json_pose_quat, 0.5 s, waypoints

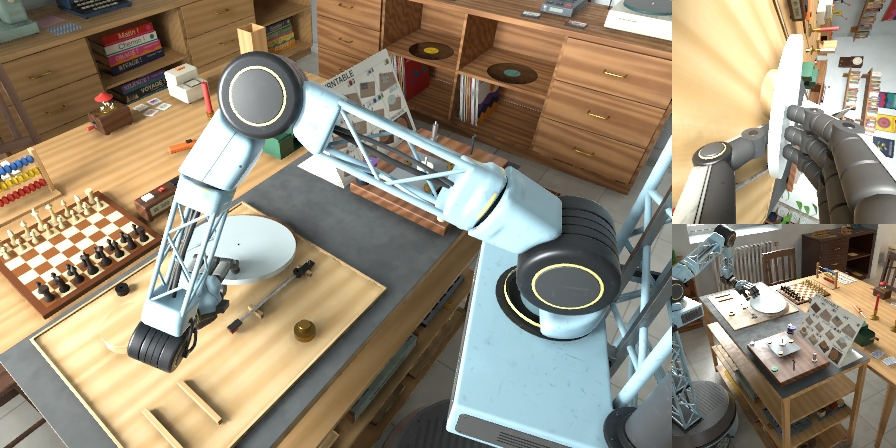R 711 -12 909, 17 -91 -37, 6 -37 93, 10, tips 0 -23 174, 30 11 176, 0 10 176, -30 9 176. Base. Camera 215 576 1709, 26 -70 -67, -94 -34 -1
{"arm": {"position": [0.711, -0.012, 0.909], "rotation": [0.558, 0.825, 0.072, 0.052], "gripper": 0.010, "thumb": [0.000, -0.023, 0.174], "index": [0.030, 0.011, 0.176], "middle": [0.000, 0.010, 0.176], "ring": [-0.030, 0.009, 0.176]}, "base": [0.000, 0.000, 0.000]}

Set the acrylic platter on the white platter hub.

{"arm": {"position": [0.715, -0.034, 0.976], "rotation": [0.686, 0.721, 0.068, 0.064], "gripper": 0.000, "thumb": [0.000, -0.006, 0.168], "index": [0.030, 0.000, 0.172], "middle": [0.000, 0.001, 0.173], "ring": [-0.030, 0.000, 0.173]}}
